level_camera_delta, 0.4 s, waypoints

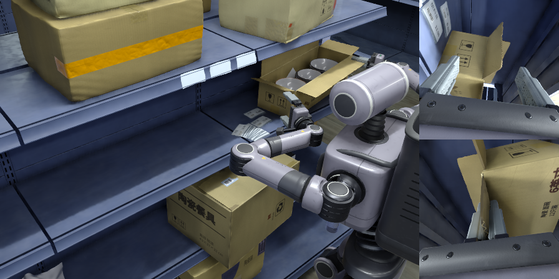R 676 802 1835, -85 -1 52, -1 100 0, 7. L 295 803 1400, -30 0 95, 0 -100 0, 94. Camera 941, 0 56 83, 100 -1 0

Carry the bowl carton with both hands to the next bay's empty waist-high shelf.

R516501455499515499493 L500500499
